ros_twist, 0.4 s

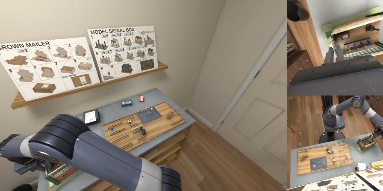R 441 442 127, 0 0 -100, 18 -98 0, 13. Base. Camera 16 112 755, 68 -39 -62, -50 -87 0

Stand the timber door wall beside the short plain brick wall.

twist: {linear: {x: 0.001, y: 0.000, z: 0.036}, angular: {x: 0.00, y: 0.00, z: 0.00}}
gripper: {position: 0.013}
cmd_vel: {linear: {x: 0.000, y: 0.000}, angular: {z: 0.000}}
